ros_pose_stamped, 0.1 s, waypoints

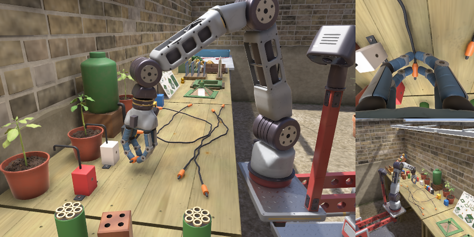R 802 185 52, 12 3 -99, -91 40 -10, 0, tips 18 -7 147, 18 8 148, -18 13 146, -18 -11 145. Base. Camera 686 881 409, 0 -95 -33, -100 1 -1
pose: {position: {x: 0.8017, y: 0.1850, z: 0.0521}, orientation: {x: -0.546, y: 0.835, z: -0.020, w: 0.060}}
gripper: {position: 0.0000}
thumb: {thumb_x: 0.0181, thumb_y: -0.0074, thumb_z: 0.1474}
index: {index_x: 0.0184, index_y: 0.0085, index_z: 0.1479}
middle: {middle_x: -0.0184, middle_y: 0.0126, middle_z: 0.1459}
ring: {ring_x: -0.0184, ring_y: -0.0114, ring_z: 0.1455}
base: {forward: 0.0000, left: 0.0000, turn_left: 0.000}

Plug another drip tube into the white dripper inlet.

pose: {position: {x: 0.7995, y: 0.1828, z: 0.0654}, orientation: {x: -0.480, y: 0.871, z: -0.017, w: 0.100}}
gripper: {position: 0.0006}
thumb: {thumb_x: 0.0181, thumb_y: 0.0236, thumb_z: 0.1270}
index: {index_x: 0.0184, index_y: -0.0344, index_z: 0.1152}
middle: {middle_x: -0.0184, middle_y: -0.0270, middle_z: 0.1194}
ring: {ring_x: -0.0184, ring_y: 0.0267, ring_z: 0.1196}
base: {forward: -0.0001, left: -0.0004, turn_left: 0.000}
